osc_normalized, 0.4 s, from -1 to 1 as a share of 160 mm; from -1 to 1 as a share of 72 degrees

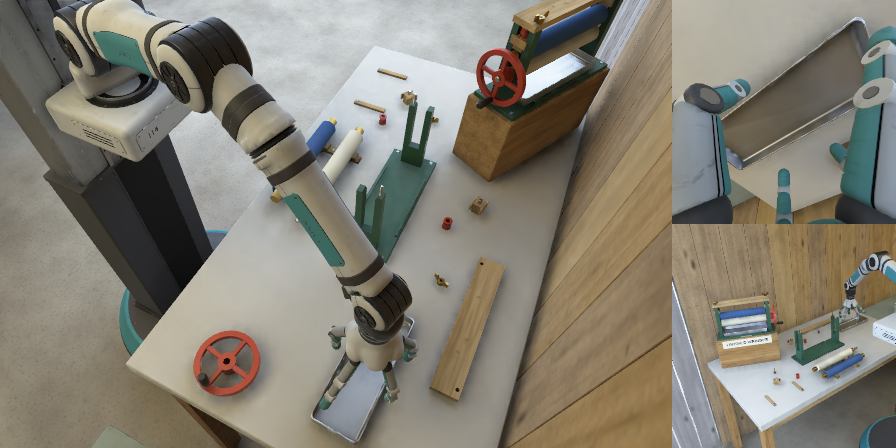R 704 -187 64, 0 0 -100, 100 -2 0, 127, tips 0 -72 146, 113 -36 129, 42 58 147, -42 58 147, -113 -36 129. Base. Camera 785 -499 928, -26 53 -80, 89 45 0

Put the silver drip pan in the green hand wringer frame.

[0.001, 0.003, -0.213, 0.003, -0.002, -0.008, -0.52, 0.000, 0.008, 0.000, 0.000, 0.000, 0.000, -0.007, -0.013, 0.000, 0.010, -0.006, 0.000, 0.000, 0.000, 0.000, 0.000, 0.000, 0.000]
